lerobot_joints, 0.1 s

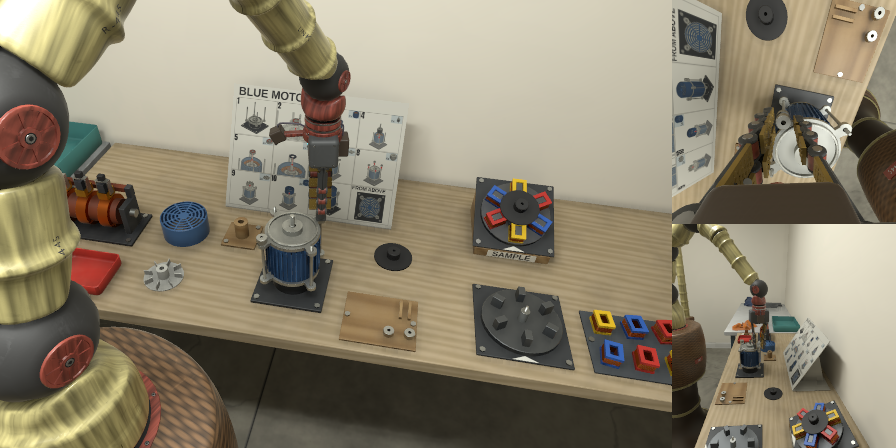R joints 0 13 33 92 0 42 54, 583 0 982, 0 0 -100, -81 -58 0, 26. Torso joints 264. Base. Camera -72 -399 1614, 66 36 -66, 51 -86 4
{"j1.pos": 0.2, "j2.pos": 12.9, "j3.pos": 32.6, "j4.pos": 92.2, "j5.pos": 0.3, "j6.pos": 42.0, "j7.pos": 53.8, "grip.pos": 19, "t1.pos": 263.7, "forward.pos": 0.0, "left.pos": 0.0, "turn_left.pos": 0.0}

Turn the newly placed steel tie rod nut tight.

{"j1.pos": 0.2, "j2.pos": 12.9, "j3.pos": 32.7, "j4.pos": 92.2, "j5.pos": 0.2, "j6.pos": 41.8, "j7.pos": 24.0, "grip.pos": 19, "t1.pos": 263.7, "forward.pos": 0.0, "left.pos": -0.1, "turn_left.pos": 0.0}
